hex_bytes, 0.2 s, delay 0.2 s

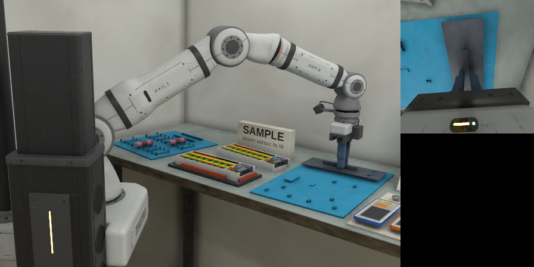R 412 407 1292, 0 100 0, 62 0 79, 13. Camera 1257, 0 25 97, 100 -1 0

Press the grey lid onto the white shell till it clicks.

8077FB783800800800FFF
